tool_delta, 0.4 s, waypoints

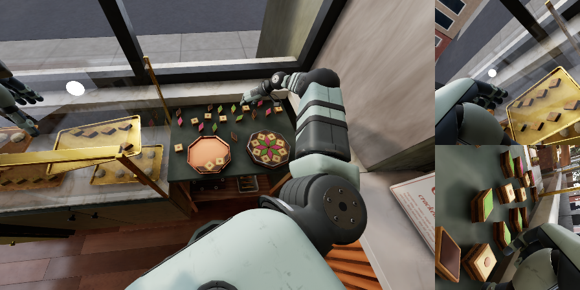R 155 580 609, -5 92 38, -99 0 -15, 28, tips 12 11 104, 12 67 105, 6 36 62, -9 34 55. L -353 223 209, 0 100 0, 50 0 -87, 81, tips 13 10 103, 18 -89 104, 3 -89 105, -11 -90 102. Base. Head -30 58. Camera 616, 0 85 53, 100 0 0

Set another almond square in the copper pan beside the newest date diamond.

R507501522500499499492t500506500i500495500m500500500r500500500 L500500500 B500500500
